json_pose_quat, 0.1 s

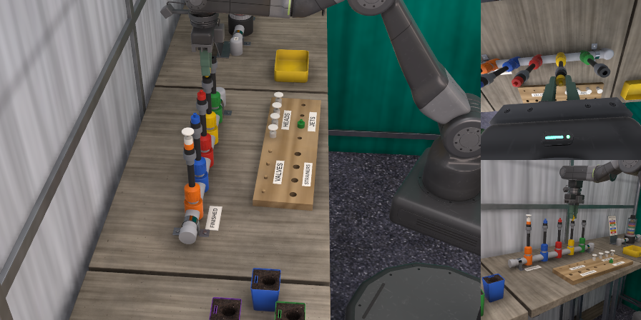R 642 230 231, 0 0 -100, 45 -89 0, 18. Base. Camera -189 1369 1063, 43 -66 -62, -84 -53 -1
{"arm": {"position": [0.642, 0.230, 0.231], "rotation": [0.001, 0.973, 0.230, -0.001], "gripper": 0.018}, "base": [0.000, 0.000, 0.000]}

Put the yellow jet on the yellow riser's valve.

{"arm": {"position": [0.642, 0.230, 0.224], "rotation": [0.000, 0.973, 0.230, -0.001], "gripper": 0.013}}
